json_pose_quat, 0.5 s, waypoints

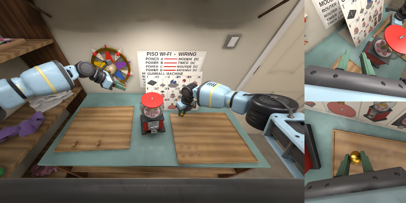R 576 -211 66, 1 1 -100, 41 -91 0, 29. L 621 178 265, 36 -61 -70, -87 -50 -1, 30. Base. Head 0 44. Camera 121 0 627, 72 0 -70, 0 -100 0
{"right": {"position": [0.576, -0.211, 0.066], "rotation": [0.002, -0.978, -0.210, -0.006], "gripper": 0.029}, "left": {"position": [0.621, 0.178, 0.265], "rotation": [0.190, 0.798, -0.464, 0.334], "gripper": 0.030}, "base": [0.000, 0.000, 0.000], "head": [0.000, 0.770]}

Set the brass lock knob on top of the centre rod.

{"right": {"position": [0.561, -0.136, 0.234], "rotation": [-0.001, -0.904, -0.428, -0.004], "gripper": 0.000}}
